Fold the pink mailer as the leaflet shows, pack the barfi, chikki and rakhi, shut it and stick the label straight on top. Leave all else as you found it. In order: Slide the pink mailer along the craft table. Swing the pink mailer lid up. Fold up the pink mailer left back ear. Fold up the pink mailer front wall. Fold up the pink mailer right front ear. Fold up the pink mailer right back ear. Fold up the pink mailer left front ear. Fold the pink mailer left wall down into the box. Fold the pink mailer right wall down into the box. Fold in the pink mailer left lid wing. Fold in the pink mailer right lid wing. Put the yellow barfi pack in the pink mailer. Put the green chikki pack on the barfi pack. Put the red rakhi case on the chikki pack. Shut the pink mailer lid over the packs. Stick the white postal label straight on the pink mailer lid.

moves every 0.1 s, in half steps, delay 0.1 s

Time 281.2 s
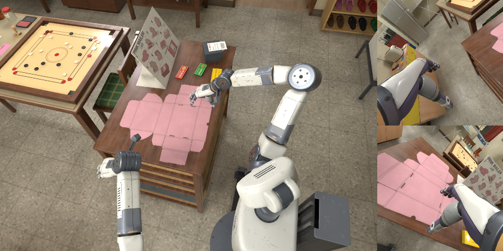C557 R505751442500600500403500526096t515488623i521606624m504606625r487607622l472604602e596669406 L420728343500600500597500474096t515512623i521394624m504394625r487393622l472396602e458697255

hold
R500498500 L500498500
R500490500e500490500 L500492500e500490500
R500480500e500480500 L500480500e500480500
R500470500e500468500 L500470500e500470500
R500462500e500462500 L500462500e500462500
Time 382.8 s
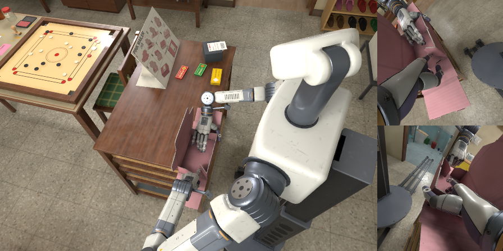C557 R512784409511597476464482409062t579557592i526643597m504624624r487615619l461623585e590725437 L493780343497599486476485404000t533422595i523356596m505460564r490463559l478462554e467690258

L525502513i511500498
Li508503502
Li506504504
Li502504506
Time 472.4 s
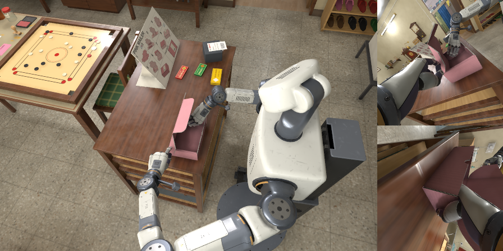C557 R488779438434569530472514405004t511538622i519557623m504558622r488556621l473559609e604750446 L463758369505590542490543410000t533422595i526393623m505460564r490463559l478462554e475683260

L538500539500460500500i503498499
L527496540498460499500i504498499
L516492541498460499500i503496498
L505490548500460500500
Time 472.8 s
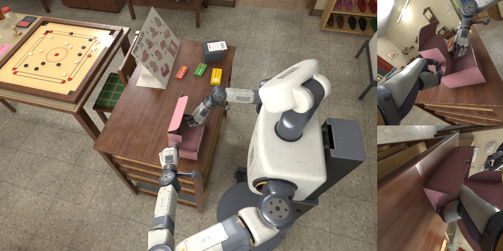C557 R488779438434569530472514405005t511538622i519557623m504558622r488556620l473559609e604750446 L471758376492591542518542411000t533422595i529394623m505460564r490463559l478462554e476692260

L498492553500458500500i502494498
L484494554499462502500i502493497
L467498556499466502500i501492497
L463500545500476500500i500493497
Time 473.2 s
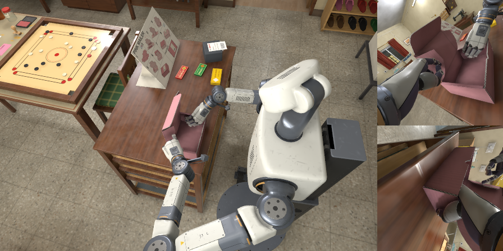C557 R488779438434569530472514405005t511538622i519557623m504558622r488556620l473559609e604750446 L471756384483591539539542418000t533422595i530393622m505460564r490463559l478462554e474698267

L477502525
L489502507500496500500i499496499
Li498496499
hold
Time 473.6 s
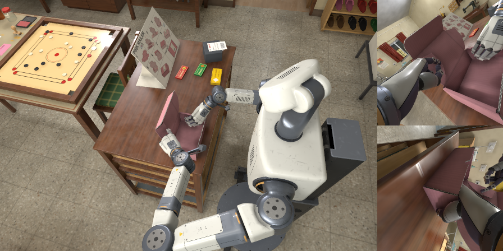C557 R488779438434569530472515405005t511538622i519557623m504558622r488556620l473559609e604750446 L466756389479591537547542423000t533422595i531389621m505460564r490463559l478462554e473701273

L496502505i497497499
Li497497499
Li497497499
hold
hold
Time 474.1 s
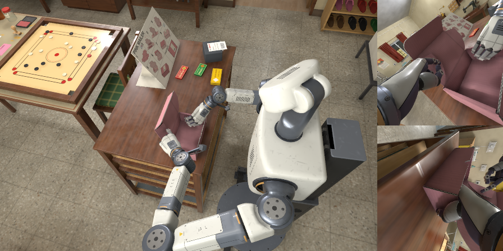C557 R488779438434569531471515405005t511538622i519557623m504558622r488556620l473559609e604750446 L467756389478591537547542423000t533422595i530388621m505460564r490463559l478462554e473701274

L503502497500504500500e499490494
L513502485500510500500i497497498
L519502474500516500500
L520502470498520499500i498500499
L513502469498524499500i499502500
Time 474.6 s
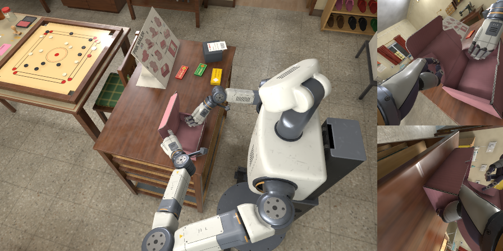C557 R488779438434569531471515405005t511538622i519557623m504558622r488556620l473559609e604750446 L470756386481590538540543419000t533422595i527386619m505460564r490463559l478462554e474698268

L501504470498530499500i500501500
L491506467500534500500i500503502
L487504466501536498500i501504502
L485502465500532497500i501502501
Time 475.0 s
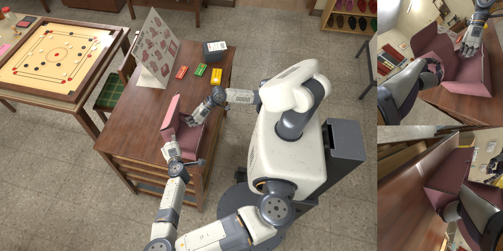C557 R488779438434569531471515405005t511538622i519557623m504558622r488556620l473559609e604750446 L471756379489590541523543412000t533422595i527388620m505460564r490463559l478462554e475692261

L479502465498526499500i501501501
L475502467500520500500
L473502467500520500500i501500500
L477502474498516499500
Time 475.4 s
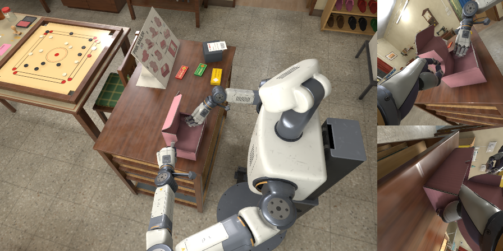C557 R488779438434569531471515405005t511538622i519557623m504558622r488556620l473559609e604750446 L467756372497590543507543410000t533422595i528390622m505460564r490463559l478462554e476685257

hold
hold
hold
L499502502500500500500
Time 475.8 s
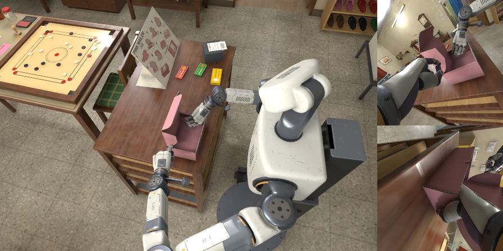C557 R488779438434569531471515405005t511538622i519557623m504558622r488556620l473559609e604750446 L465756369499591542502542409000t533422595i529390621m505460564r490463559l478462554e476683257

R501516506t506521492i501491497m500499500r500499500 L502500501498498499500
R501510506t502507498i500497499 L522490495493490499500
R501506506t500499500i500501500m500501500r500501500l500501500 L544480490484482497500
R501504506t500497500i499503500m500503500r500503500l500504500 L558474486480476496500
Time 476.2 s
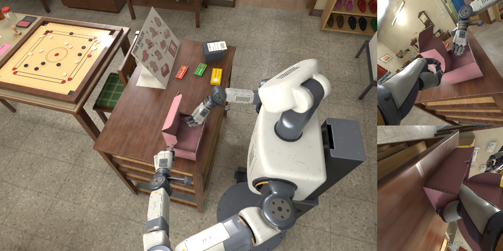C557 R488779438435569530472515405006t511537623i520558624m504558623r488556621l473559609e604750446 L468755368498592540506540408000t533422595i529390621m505460564r490463559l478462554e477681257

R502500504t500495500i500505500m500505500r500504500l500506500 L563472487480476496500
R506484502t502487501i500511501m500511502r500510500l499511500 L561474488480476496500e499436523
R511466499t504485501i501512501m500508502r500510501l500509500 L558476496480476496500e494436542
R517452498t504490501i501506501m500506502r500509501l500507500 L551482513478476495500e486440571
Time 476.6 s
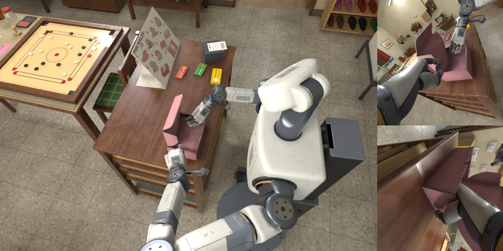C557 R489778439435570530472515405023t512529623i519567624m504566624r488563621l472568609e604749446 L480750365495596526523527406000t533422595i529390621m505460564r490463559l478462554e477669258

R523444501t502497501i501501501 L546490532477478494500
R530426511497500497500t501501501i501498501r499502500 L538498554476480491500
R532416524492498494500e509468536 L533502571478480489500
R520432542482496488500 L529504578478480489500e495474636
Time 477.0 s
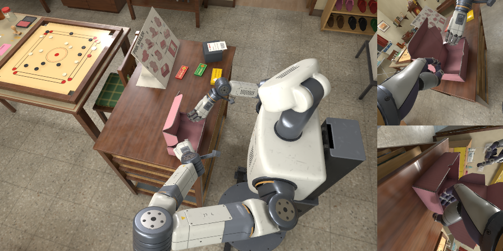C557 R494765440436571530472514405032t515523624i521570625m504569625r488570622l472573609e607745450 L488748372497599510538511408000t533422595i529390621m505460564r490463559l478462554e474658276

R500456557472494480500 L528506580476480491500e495500620
R485474565468494476500 L522516577476482491500e493532603
R481480567468494476500 L513532573476484488500e492554589
R482484566468494476500 L500554560479490488500e493568572
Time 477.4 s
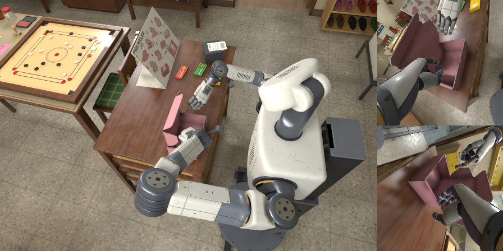C557 R494756450445582513477500403031t515523625i521569626m504569625r487570621l472573609e602739461 L494750387504600494550493414000t533422595i529390621m505460564r490463559l478462554e472657300

R484484564468494476500 L489570548482494488500e494582557
R484484564468494476500 L481578536486498491500e494588536
R481484564466494478500 L478578526489500494500e497596526
R480484566466494478500e458482523 L486572514493500496500e498594509
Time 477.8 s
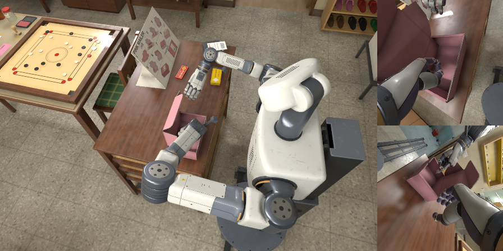C557 R492753462459591491480481404031t515523625i521569626m504569625r487570621l472573609e590732471 L492764395512598482552479417000t533422595i529390621m505460564r490463559l478462554e471673313

R482486566468492476500e424466533 L494564508e500584500
R482486566469492475500 L499550502e501556496
R482486566469494475500 L498540499e503538500
R484488564468494476500 L500532500e503530500
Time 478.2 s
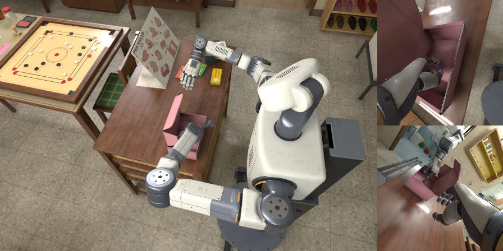C557 R489750474475591468480463409031t515523625i521569626m504569625r487570621l472573609e575726477 L490776397513597480552476418000t533422595i529390621m505460564r490463559l478462554e471689314

R483488561469494478500e400464509 L500526500e503532497
R487492541481496485500e430468507 L500518500
R493498518 Li500499500
R497502503498500499500
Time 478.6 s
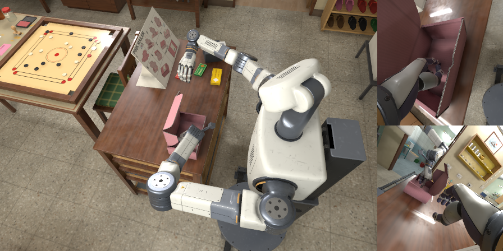C557 R487748483488587452478451416031t515523625i521569626m504569625r487570621l472573609e557719479 L491778397512598482552479417000t533422595i528391621m505460564r490463559l478462554e472694313

hold
R497504503
Li501498499
Rt504502500i500505500m500501501
Rt528514498i501519500m500514504r500506501l500501500 Li502497499
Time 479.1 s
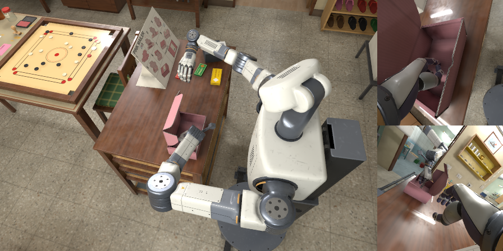C557 R487748483488587452478450416031t515523625i521569626m504569625r487570621l472573609e557720479 L491778397512598483552479417000t533422595i528392622m505460564r490463559l478462554e471694312

Rt547535485i503550490m500540503r499523502l497509499
Rt548553469i505560480m500569487r497547496l494521496
Rt522561457i505551474m501565476r496558484l490538485
Rt496550461m501542475r497550476l491537481 Li502497499
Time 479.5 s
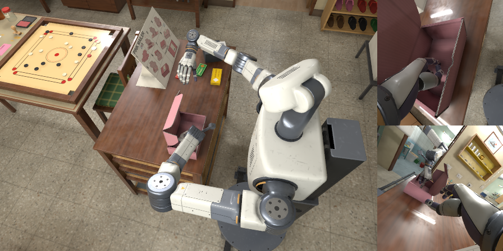C557 R487748483488587452478450416046t568563606i525625614m503624624r485604622l468587607e557720479 L491778397512598483552479417000t533422595i528391622m505460564r490463559l478462554e471694312

Rt485531476i501510490m501517485r498528480l495525484
Rt490513490i500502498m500504496
Rt496498505i501493507m500481514r500495504l500501499 Li502496499
Rt494488514i502482515m500423519r503447521l502481512
